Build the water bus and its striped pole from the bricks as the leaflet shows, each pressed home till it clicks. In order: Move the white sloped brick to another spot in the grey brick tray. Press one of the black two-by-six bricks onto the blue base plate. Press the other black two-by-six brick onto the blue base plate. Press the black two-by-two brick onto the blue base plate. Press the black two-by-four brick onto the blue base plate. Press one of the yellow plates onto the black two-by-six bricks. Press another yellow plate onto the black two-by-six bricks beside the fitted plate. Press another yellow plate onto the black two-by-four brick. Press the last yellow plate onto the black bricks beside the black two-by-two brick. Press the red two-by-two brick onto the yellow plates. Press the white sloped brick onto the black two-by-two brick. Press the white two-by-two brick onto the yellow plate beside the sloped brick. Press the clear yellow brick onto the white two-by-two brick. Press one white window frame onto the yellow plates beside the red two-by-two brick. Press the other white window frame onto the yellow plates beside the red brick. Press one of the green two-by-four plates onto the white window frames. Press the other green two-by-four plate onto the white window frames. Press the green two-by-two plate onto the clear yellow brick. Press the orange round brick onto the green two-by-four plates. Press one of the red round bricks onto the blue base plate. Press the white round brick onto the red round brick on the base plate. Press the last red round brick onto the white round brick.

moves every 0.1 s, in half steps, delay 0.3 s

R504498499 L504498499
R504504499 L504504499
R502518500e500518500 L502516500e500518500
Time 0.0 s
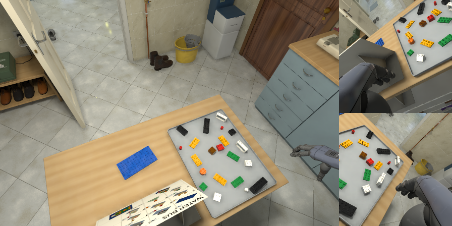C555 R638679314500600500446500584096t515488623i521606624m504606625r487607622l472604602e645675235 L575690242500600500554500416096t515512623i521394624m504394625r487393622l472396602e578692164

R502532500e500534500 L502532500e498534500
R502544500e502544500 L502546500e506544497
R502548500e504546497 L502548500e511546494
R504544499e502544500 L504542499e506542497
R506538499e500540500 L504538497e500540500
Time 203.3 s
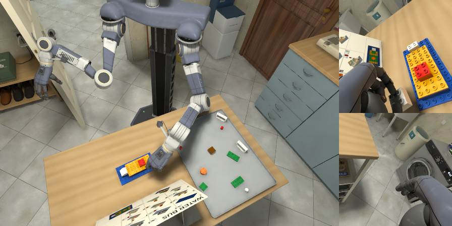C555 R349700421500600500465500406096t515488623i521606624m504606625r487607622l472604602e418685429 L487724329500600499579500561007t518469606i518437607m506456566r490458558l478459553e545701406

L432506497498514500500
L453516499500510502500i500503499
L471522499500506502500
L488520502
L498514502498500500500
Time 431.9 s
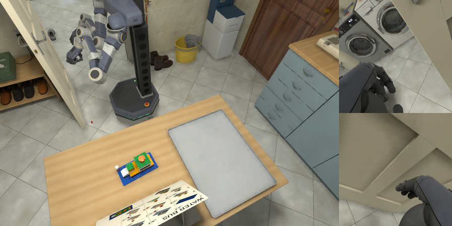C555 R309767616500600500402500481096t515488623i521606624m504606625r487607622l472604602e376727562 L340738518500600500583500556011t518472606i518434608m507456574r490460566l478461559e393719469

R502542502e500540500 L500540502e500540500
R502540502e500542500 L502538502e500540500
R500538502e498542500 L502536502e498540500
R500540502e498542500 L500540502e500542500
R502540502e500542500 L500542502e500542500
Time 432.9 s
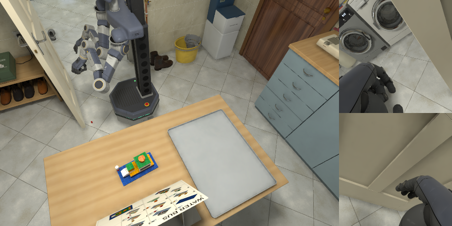C555 R309790616500600500402500481096t515488623i521606624m504606625r487607622l472604602e376750562 L340761518500600500583500556011t518472606i518434608m507456574r490460566l478461559e393742469

R502540502e500540500 L502538500e500540500
R500540502e500540500 L502540502e500542500
R500542502e500540500 L500542502e500542500
R500540502e500540500 L500540502e500540500
R500538500e500540500 L500538502e500540500
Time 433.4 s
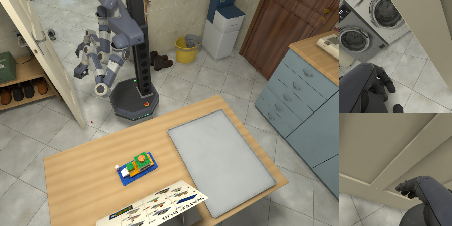C555 R309801616500600500402500481096t515488623i521606624m504606625r487607622l472604602e376761562 L340773518500600500583500556011t518472606i518434608m507456574r490460566l478461559e393753469

R502538500e500540500 L502536502e500538500
R502540502e500540500 L502538502e500540500
R500538502e498540500 L500538502e500540500
R500538502e498540500 L500538502e500538500
R500538502e500540500 L500538500e500538500
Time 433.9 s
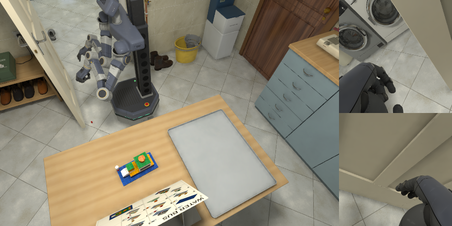C555 R309813616500600500402500481096t515488623i521606624m504606625r487607622l472604602e376772562 L340784518500600500583500556011t518472606i518434608m507456574r490460566l478461559e393764469

R502538500e500540500 L502538500e500540500
R502538500e500542500 L502538502e498542500
R500536502e498542500 L500536502e496540501
R500530502e496540501 L500530502e494534499
R500524502e496532499 L500522500e496528499
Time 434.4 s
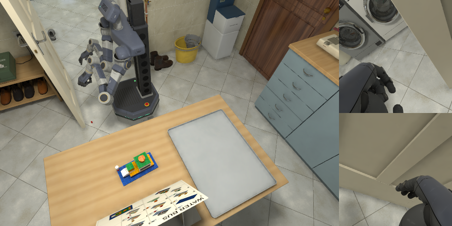C555 R309824616500600500402500481096t515488623i521606624m504606625r487607622l472604602e376783562 L340795518500600500583500556011t518472606i518434608m507456574r490460566l478461559e393775469

R502518500e498520498 L500516500e498520500
R502512500e500510500 L502512502e500512500
hold
hold
hold
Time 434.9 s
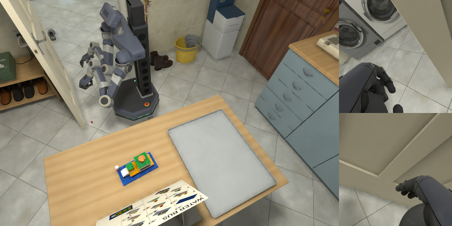C555 R309830616500600500402500481096t515488623i521606624m504606625r487607622l472604602e375792562 L340801518500600500583500556011t518472606i518434608m507456574r490460566l478461559e391784469

hold
R500504502 L500502502
R500510502e500510500 L500510502e502510500
R500520500e500522500 L500520500e500522500
R500530500e500532500 L500530500e500532500
R500540500e500538500 L500538500e502540500
R502550502e502542502 L500548502e504546501
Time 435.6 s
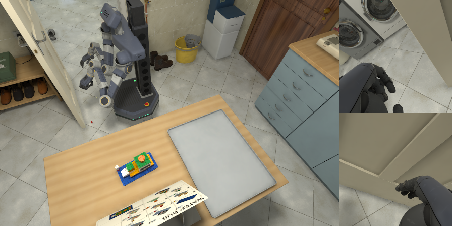C555 R309832616500600500402500481096t515488623i521606624m504606625r487607622l472604602e375794562 L340803518500600500583500556011t518472606i518434608m507456574r490460566l478461559e392785469

R502550502e504542501 L502550502e506546501
R500544502e502540500 L502544502e504542499
R500540502e500540500 L500538502e500540500
R500540500e500540500 L500538500e500540500
R500540500e500540500 L500540500e502542500
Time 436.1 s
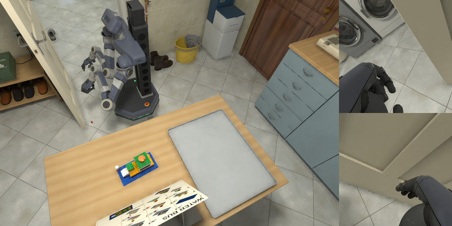C555 R309843616500600500402500481096t515488623i521606624m504606625r487607622l472604602e376804562 L340815518500600500583500556011t518472606i518434608m507456574r490460566l478461559e392797469

R500538500e498540500 L502538502e500540500
R500538502e498540500 L502538502e500540500
R502540502e500540500 L500540502e500540500
R502542502e500540500 L500542500e500540500
R500540500e500542500 L500540500e500542500
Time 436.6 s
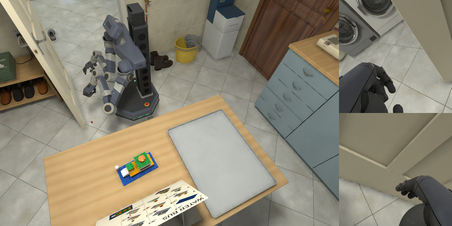C555 R309855616500600500402500481096t515488623i521606624m504606625r487607622l472604602e376815562 L340826518500600500583500556011t518472606i518434608m507456574r490460566l478461559e393808469

R500538500e498542500 L500538502e498540500
R500540502e500542500 L500538502e498540500
R500540502e500540500 L500538500e500540500
R500540500e500540500 L502540500e502540500
R500540500e500540500 L502540502e502542500
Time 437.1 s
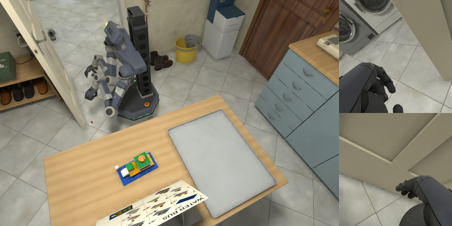C555 R309866616500600500402500481096t515488623i521606624m504606625r487607622l472604602e375827562 L340837518500600500583500556011t518472606i518434608m507456574r490460566l478461559e392819469

R500536500e500540500 L500536502e498540500
R502528502e496540501 L500528502e492534500
R502518502e496530499 L500516500e494522499
L500506500
hold
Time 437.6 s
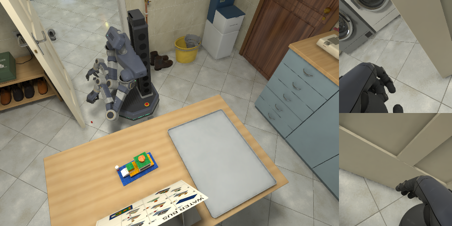C555 R309877616500600500402500481096t515488623i521606624m504606625r487607622l472604602e375838562 L340848518500600500583500556011t518472606i518434608m507456574r490460566l478461559e392830469

hold
hold
hold
R500500500 L496512503502500502500e509496494
L491526506e515502491
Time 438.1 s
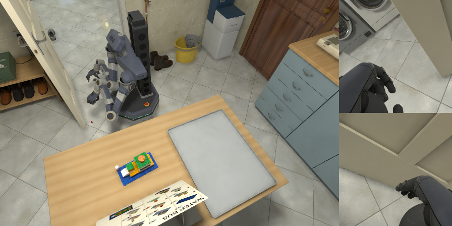C555 R309879616500600500402500481096t515488623i521606624m504606625r487607622l472604602e375841562 L340850518500600500583500556011t518472606i518434608m507456574r490460566l478461559e391833469

L485542507505500503500e522516500
L478556510507498507500e529530505
L472570511510498508500e536536507
L468580514512498508500e541538511
L466586515512498510500e539538515
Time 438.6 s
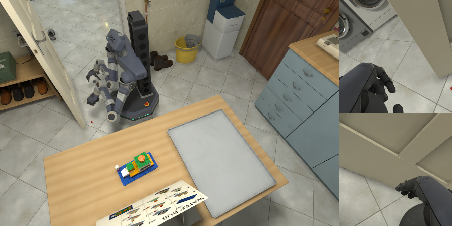C555 R309879616500600500402500481096t515488623i521606624m504606625r487607622l472604602e375841562 L337858519498600503583500556011t518472606i518434608m507456574r490460566l478461559e394834469

L464588515512500510500e536536516
L464588515512500510500e530534519
L466588515512498510500e524532522
L466588515512498510500e519530523
L464588515512498510500e513530526
